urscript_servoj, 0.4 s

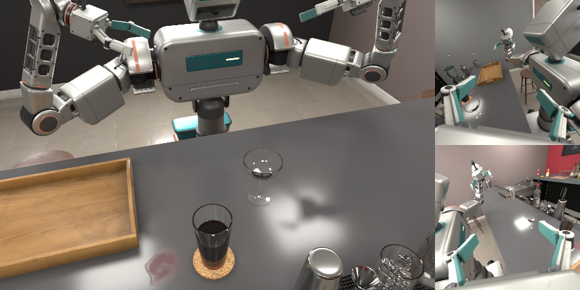R joints 67 57 13 128 -89 110 -23, 302 -256 372, 37 86 -35, 93 -37 7, 144. L joints 79 52 -13 106 -71 105 -71, 339 226 415, -9 -95 -30, -89 21 -40, 144. Torso joints 348. Camera 1211 -278 694, -76 20 -61, 26 97 -1
servoj([1.1660, 0.9951, 0.2329, 2.2323, -1.5570, 1.9230, -0.3930]) # right
rq_move(0) # right
servoj([1.3749, 0.9138, -0.2350, 1.8545, -1.2388, 1.8403, -1.2356]) # left
rq_move(0) # left
set_torso([0.348])

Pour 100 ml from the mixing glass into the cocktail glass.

servoj([1.2208, 0.9780, -0.0743, 2.1247, -1.6154, 1.6918, -0.3648]) # right
servoj([1.3734, 0.9142, -0.2345, 1.8549, -1.2383, 1.8402, -1.2363]) # left
